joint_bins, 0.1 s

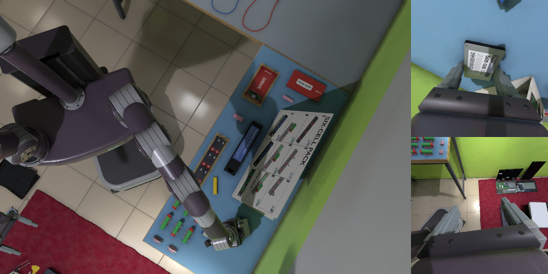R joints 56 16 29 123 79 44 3, 339 -325 191, 56 38 -73, 68 -72 15, 94. L joints 14 75 11 47 -28 42 87, 593 397 21, 5 34 -94, -99 15 0, 69. Torso joints 751. Base. Camera 423 307 1537, -15 6 -99, 35 94 1

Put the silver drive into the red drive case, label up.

128 128 128 128 128 128 128 255 128 124 128 130 129 130 127 149 128 128 128 128
